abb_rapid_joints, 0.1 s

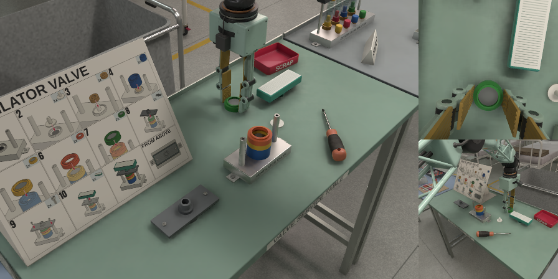R joints -18 65 54 0 61 108, 1019 316 29, 0 0 -100, -100 1 0, 55. Torso joints 156. Camera 379 1066 736, 53 -54 -66, -71 -70 0
MoveAbsJ [-17.7,64.9,54.5,0.0,60.7,108.4], vmax, fine, tool0;
g_MoveTo 54.6;
Set_torso [156.5];

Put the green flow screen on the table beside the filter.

MoveAbsJ [-17.8,65.0,54.5,0.0,60.6,108.4], vmax, fine, tool0;
g_MoveTo 73.9;
